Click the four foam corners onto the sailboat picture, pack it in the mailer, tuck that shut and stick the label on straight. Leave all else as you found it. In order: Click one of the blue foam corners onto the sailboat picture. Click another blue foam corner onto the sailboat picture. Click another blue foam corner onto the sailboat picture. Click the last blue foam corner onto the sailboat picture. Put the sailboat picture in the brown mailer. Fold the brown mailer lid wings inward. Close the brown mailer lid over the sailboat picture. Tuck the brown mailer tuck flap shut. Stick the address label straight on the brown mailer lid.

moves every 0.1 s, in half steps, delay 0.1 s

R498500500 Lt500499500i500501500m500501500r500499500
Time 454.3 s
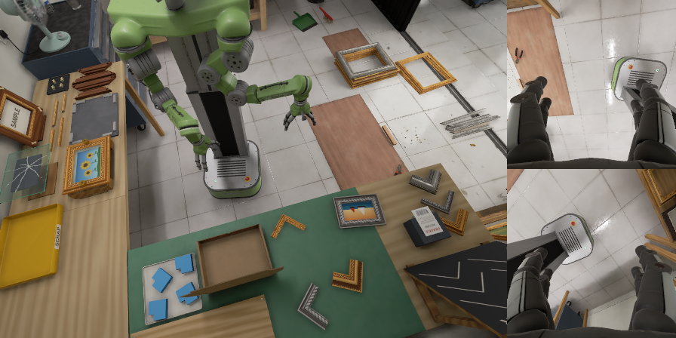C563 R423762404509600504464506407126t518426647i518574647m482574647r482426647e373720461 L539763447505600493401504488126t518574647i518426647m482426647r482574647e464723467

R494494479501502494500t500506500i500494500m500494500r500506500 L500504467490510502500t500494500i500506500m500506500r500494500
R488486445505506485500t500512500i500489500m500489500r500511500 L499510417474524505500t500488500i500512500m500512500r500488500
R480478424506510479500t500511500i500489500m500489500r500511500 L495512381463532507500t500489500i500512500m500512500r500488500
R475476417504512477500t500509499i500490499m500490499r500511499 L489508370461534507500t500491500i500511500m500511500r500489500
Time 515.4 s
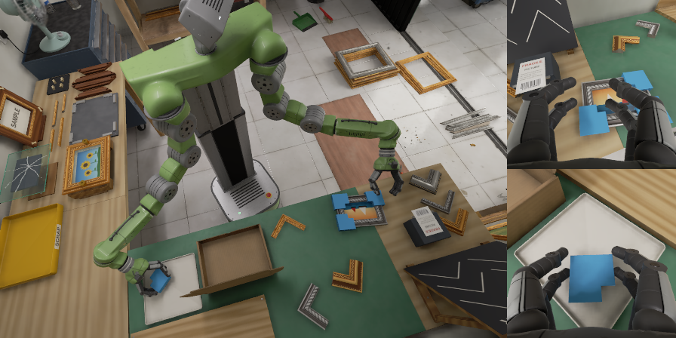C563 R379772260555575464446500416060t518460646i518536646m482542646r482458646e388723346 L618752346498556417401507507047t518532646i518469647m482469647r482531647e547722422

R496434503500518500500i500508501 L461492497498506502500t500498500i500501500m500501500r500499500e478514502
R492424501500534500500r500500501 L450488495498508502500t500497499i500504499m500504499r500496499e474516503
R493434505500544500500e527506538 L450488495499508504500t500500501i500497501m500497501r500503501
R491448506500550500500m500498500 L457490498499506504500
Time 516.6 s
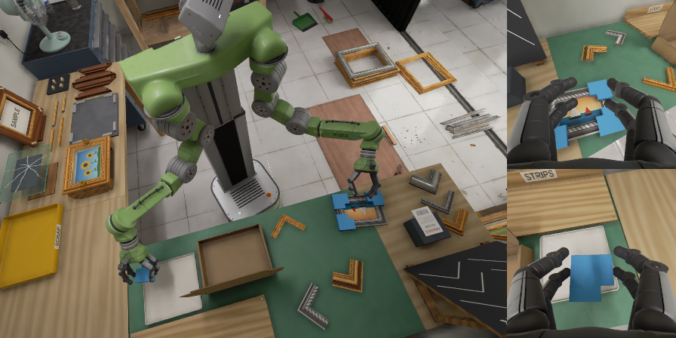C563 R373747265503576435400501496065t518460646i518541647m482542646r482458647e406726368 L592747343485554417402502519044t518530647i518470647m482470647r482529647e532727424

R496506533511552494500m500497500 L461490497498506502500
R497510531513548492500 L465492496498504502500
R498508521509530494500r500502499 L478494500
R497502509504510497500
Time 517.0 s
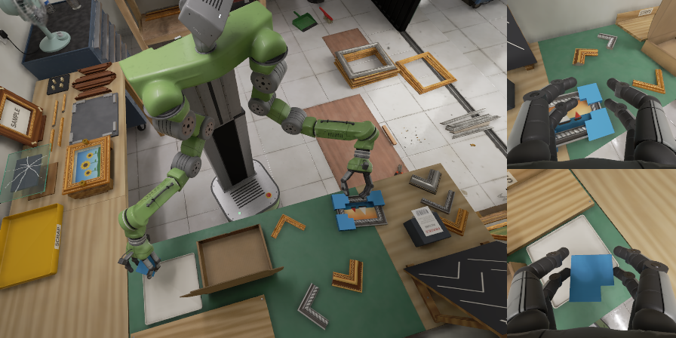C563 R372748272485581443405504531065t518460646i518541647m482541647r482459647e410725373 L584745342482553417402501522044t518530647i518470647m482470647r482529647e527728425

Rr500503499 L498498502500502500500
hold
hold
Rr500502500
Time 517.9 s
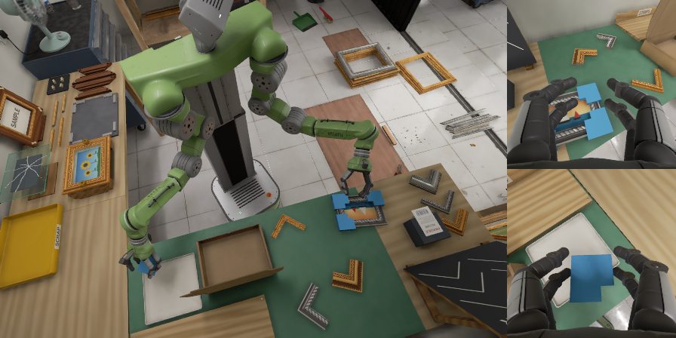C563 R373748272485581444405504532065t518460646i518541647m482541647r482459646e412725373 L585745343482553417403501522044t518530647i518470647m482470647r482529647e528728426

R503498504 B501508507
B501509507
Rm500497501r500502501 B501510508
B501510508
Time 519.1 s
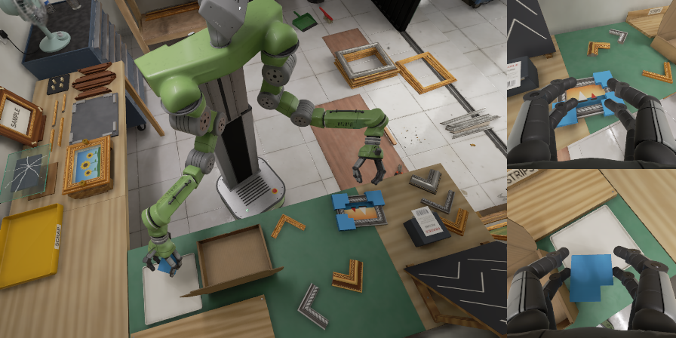C563 R394748273488581443403504526065t518460646i518541647m482540647r482459647e425725376 L601745357487553416401501516044t518530647i518470647m482470647r482529647e538728436

hold
B500501501
B500502502
B500503503
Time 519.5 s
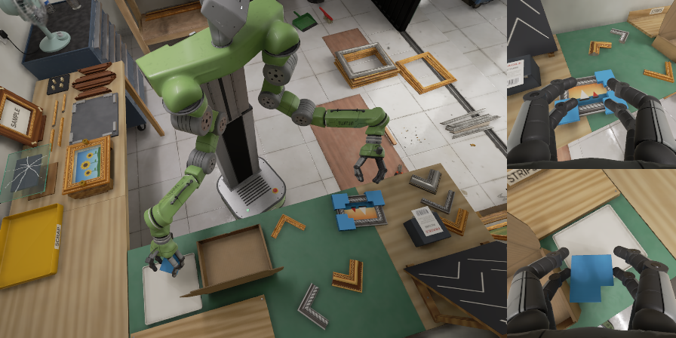C563 R396748272489581443403504525065t518460646i518541647m482541646r482459646e427725376 L602745358487553416401501515044t518530647i518470647m482470647r482529647e539728437

Rm500499500 B501505504
B501507505
Rm500499501 B501508507
B501509508
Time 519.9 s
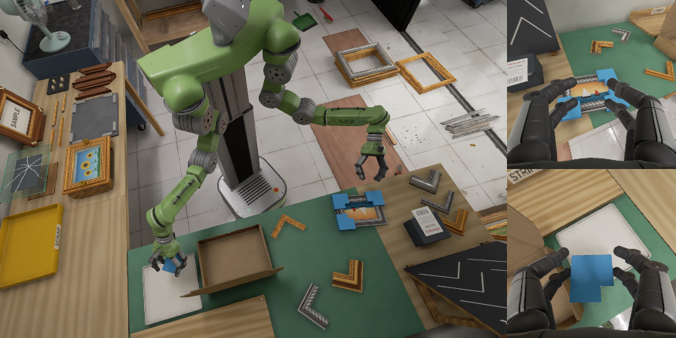C563 R399748273489581443403504524065t518460646i518541647m482541646r482459646e429725377 L604745361488553416401501514044t518530647i518470647m482470647r482529647e541728439

B501510508
Rm500498500 B501510508
B502510508
B502510508
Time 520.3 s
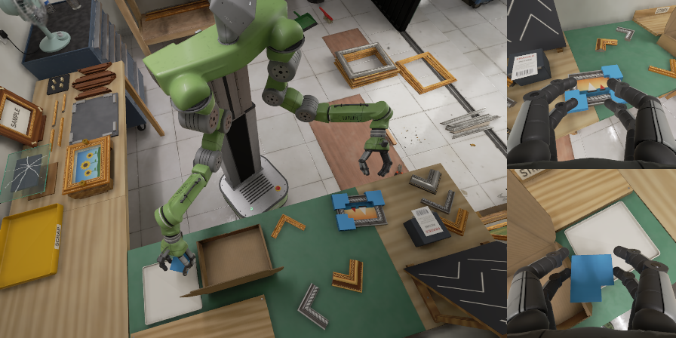C563 R407748273491581443402504522065t518460646i518541647m482541647r482459646e434725378 L610745366490553416401501512044t518530647i518470647m482470647r482529647e544728443

Rm500498500 B501510508
B501509508
Rr500501501 B501508507
B501507506
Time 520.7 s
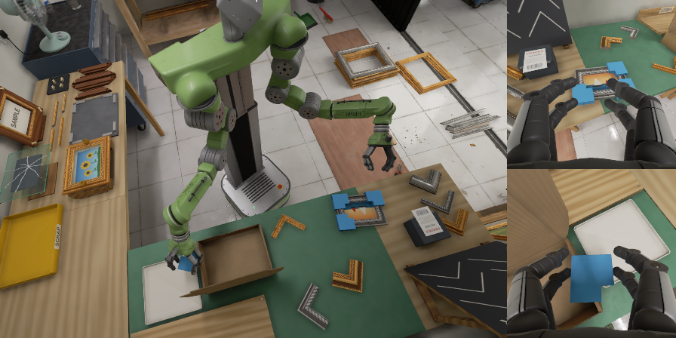C563 R414748274492581442402504519065t518460646i518541647m482541647r482459646e439725379 L615745372492553416400501510044t518530647i518470647m482470647r482529647e548728447

B501505504
Rr500501500 B501503503
hold
B500501501
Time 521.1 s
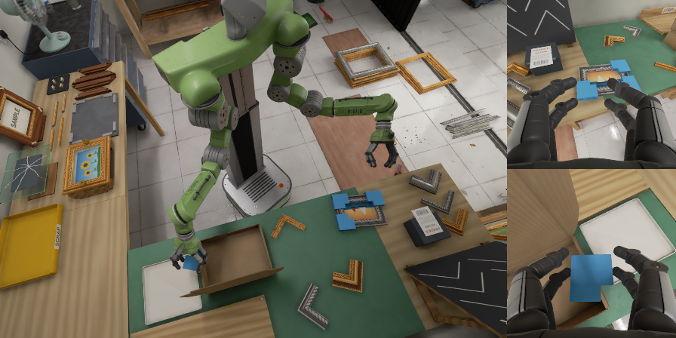C563 R419748275493581442402504518065t518460646i518541647m482541647r482459647e442725380 L618745375493553415400501508044t518530647i518470647m482470647r482529647e550728449

B500502501
B500503502
Rr500501499 B500505504
Rm500498499 B501507506
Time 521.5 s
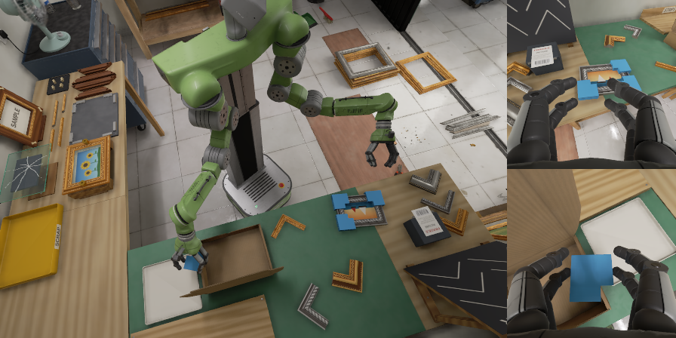C563 R420749274493581442402504518065t518460646i518541647m482541647r482459647e443725380 L618745376494553416400501508044t518530647i518470647m482470647r482529647e550728450

B501508506
B501508507
Rm500499500r500502500 B501509508
B502510508
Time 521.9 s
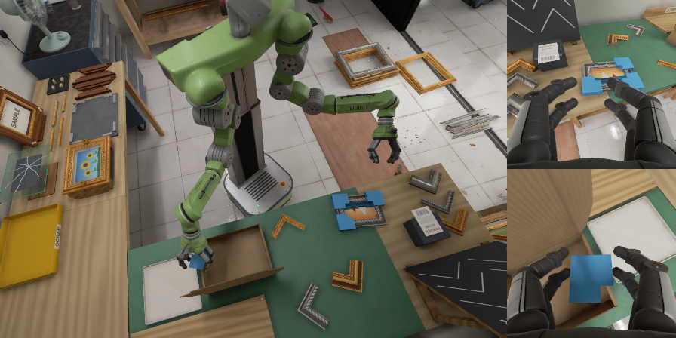C563 R426748276494581442401504516065t518460646i518541647m482540646r482458646e447725382 L623745380495553415400501506044t518530647i518470647m482470647r482529647e553728453

B502510508
B502510509
Rr500502500 B501510509
B501509507
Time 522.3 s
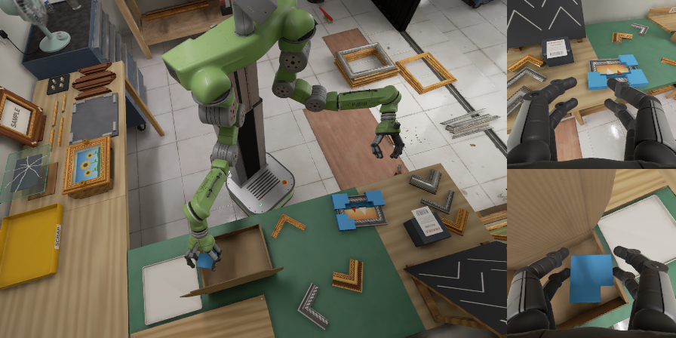C563 R433748277496581442401504513065t518460646i518541647m482541646r482459646e452725383 L628745386498553415400501503044t518530647i518470647m482470647r482529647e556728457

B501508506
B501507506
B501506505
B501505504
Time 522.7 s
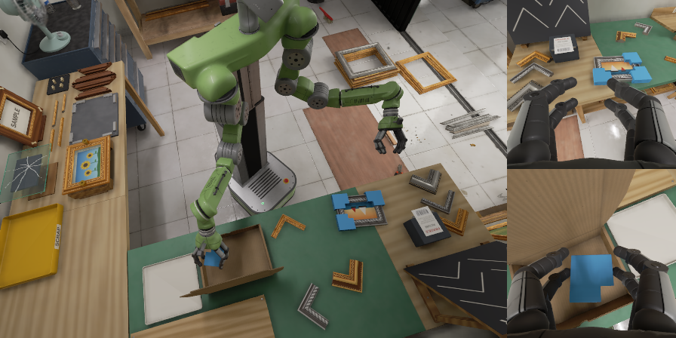C563 R440748278497581442401504511065t518460646i518541647m482541646r482459646e456725385 L632745392499553415400501501044t518530647i518470647m482470647r482529647e559728461

Rm500499501
Rr500502500
B500501501
B500503502
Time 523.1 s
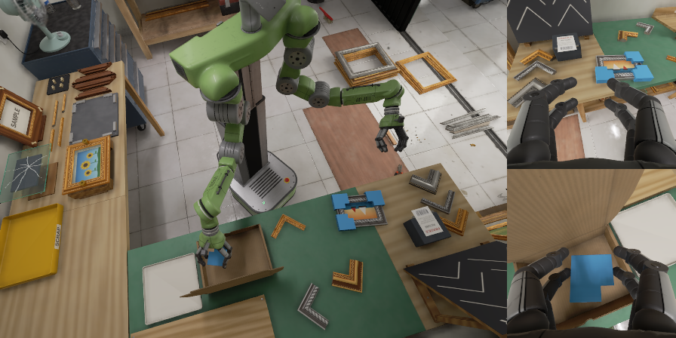C563 R443748278497581442401504511065t518460646i518541647m482541647r482459646e458725385 L634745394500553415400501501044t518530647i518470647m482470647r482529647e560728462

B500504504
B501505505
Rm500498499 B501507506
B501509507
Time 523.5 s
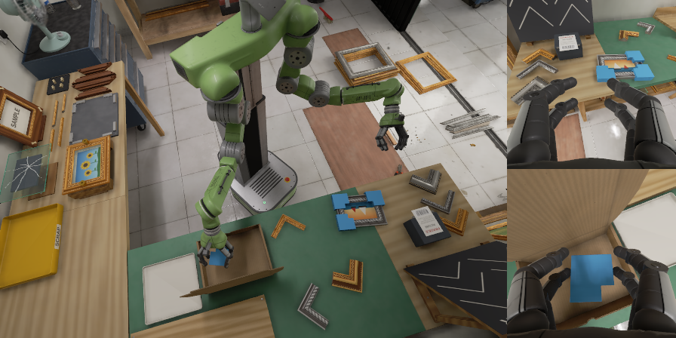C563 R445748279498581442401504510065t518460646i518541647m482541647r482459646e459725386 L635745396501553415400501500044t518530647i518470647m482470647r482529647e561728464

Rr500502501 B501510507
B502510508
B502510508
B501510509
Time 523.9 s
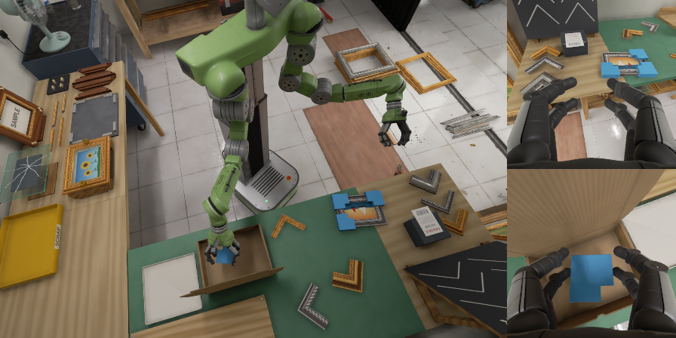C563 R452748281499581442400504507065t518460646i518541647m482541646r482459647e464725388 L639745402503553415400501497044t518530647i518470647m482470647r482529647e564728468

B501510508
Rr500502499 B501509508
B501508507
B501507506
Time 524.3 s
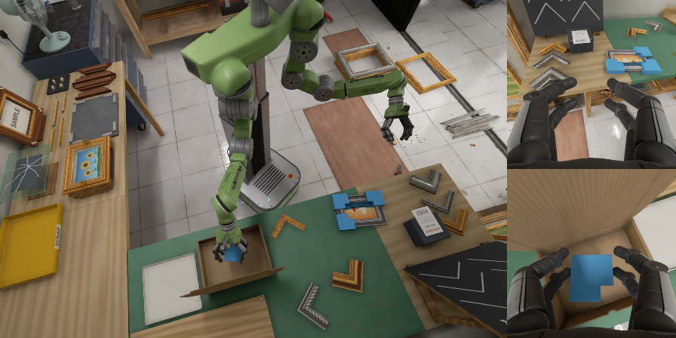C563 R460748282500581442400504505065t518460646i518541647m482541646r482459647e469725390 L644745408505553415400501495044t518530647i518470647m482470647r482529647e567728473

B501507505
B501505504
B501503503
Rm500498500
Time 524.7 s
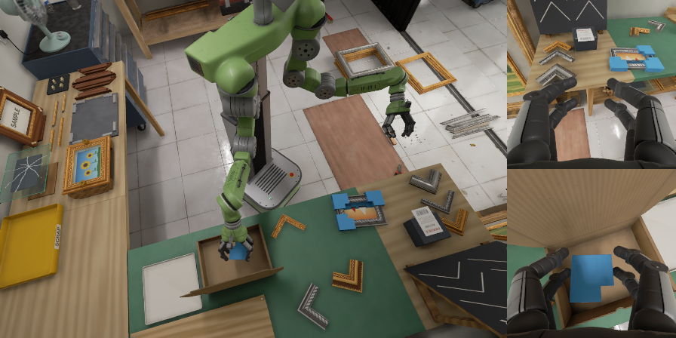C563 R465748284501581442400504503065t518460646i518541647m482541646r482459647e472725392 L647745413506553415400501493044t518530647i518470647m482470647r482529647e568728476

B500501501
B500502502
B500504503
B501505504
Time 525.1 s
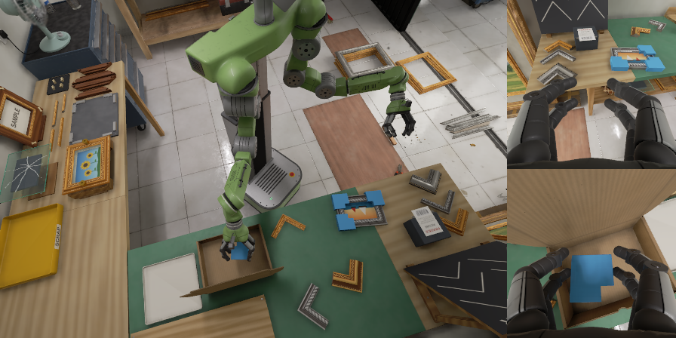C563 R466748284502581442400504503065t518460646i518541647m482541646r482459647e473725392 L647745413506553416400501493044t518530647i518470647m482470647r482529647e569728476

Rr500501500 B501507505
Rm500498501 B501508507
B501509508
B501510508
